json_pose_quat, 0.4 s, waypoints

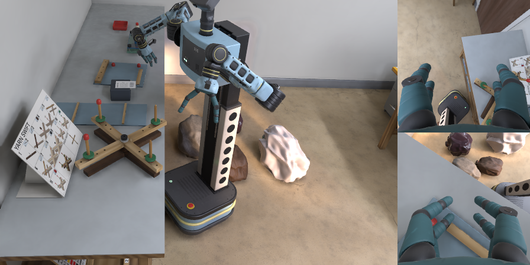R 41 -569 75, -42 -3 -91, -7 100 0, 37, tips 19 -27 131, 19 26 131, -19 26 131, -19 -27 131. L 402 472 435, 42 24 -88, 73 -66 16, 112, tips 19 66 131, 19 -66 131, -19 -66 131, -19 66 131. Base. Camera 1055 1343 1196, -48 -63 -61, -83 56 7
{"right": {"position": [0.041, -0.569, 0.075], "rotation": [0.216, 0.035, -0.976, 0.009], "gripper": 0.037, "thumb": [0.019, -0.027, 0.131], "index": [0.019, 0.026, 0.131], "middle": [-0.019, 0.026, 0.131], "ring": [-0.019, -0.027, 0.131]}, "left": {"position": [0.402, 0.472, 0.435], "rotation": [0.022, -0.878, -0.409, -0.247], "gripper": 0.112, "thumb": [0.019, 0.066, 0.131], "index": [0.019, -0.066, 0.131], "middle": [-0.019, -0.066, 0.131], "ring": [-0.019, 0.066, 0.131]}, "base": [0.000, 0.000, 0.000]}

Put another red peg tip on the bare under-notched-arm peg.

{"right": {"position": [0.039, -0.573, 0.073], "rotation": [0.215, 0.035, -0.976, 0.007], "index": [0.019, 0.027, 0.131]}, "left": {"position": [0.398, 0.467, 0.438], "rotation": [0.024, -0.878, -0.408, -0.249]}, "base": [-0.026, -0.050, 0.003]}
